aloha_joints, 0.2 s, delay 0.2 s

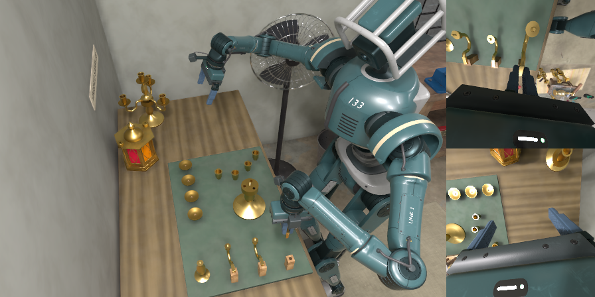R joints 68 60 -47 107 -111 103 30, 496 -338 282, 33 -8 -94, 9 -99 11, 110. L joints 51 58 -49 124 -103 106 -40, 370 249 172, 1 0 -100, -99 13 -1, 9. Torso joints 446. Base. Camera 652 745 1081, -14 -69 -72, -97 23 -3
[0.894, 1.010, -0.854, 2.172, -1.797, 1.848, -0.695, 0.08, 1.182, 1.040, -0.821, 1.868, -1.942, 1.803, 0.531, 1.00, 0.446, 0.000, 0.000, 0.000]

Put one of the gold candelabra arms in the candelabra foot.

[1.246, 0.783, -1.173, 2.089, -1.688, 1.804, -0.597, 0.00, 1.181, 1.041, -0.820, 1.868, -1.941, 1.802, 0.531, 1.00, 0.447, 0.000, 0.000, 0.000]
